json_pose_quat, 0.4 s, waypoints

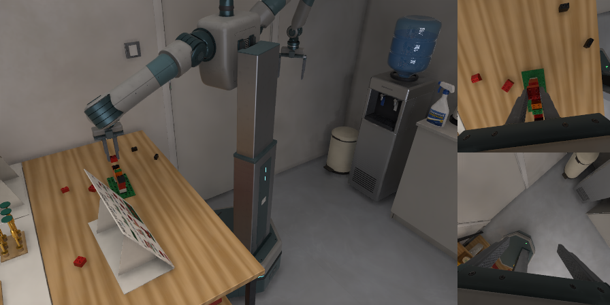R -43 -538 326, 0 0 -100, -95 -31 0, 128. L 391 465 145, 0 1 -100, -49 -87 -1, 30. Base. Camera -820 1315 1030, 46 -71 -53, -84 -55 0
{"right": {"position": [-0.043, -0.538, 0.326], "rotation": [0.002, -0.809, 0.588, -0.001], "gripper": 0.128}, "left": {"position": [0.391, 0.465, 0.145], "rotation": [0.003, -0.968, 0.252, 0.002], "gripper": 0.030}, "base": [0.000, 0.000, 0.000]}

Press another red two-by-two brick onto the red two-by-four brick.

{"left": {"position": [0.389, 0.465, 0.118], "rotation": [0.000, -0.968, 0.252, 0.000], "gripper": 0.021}}
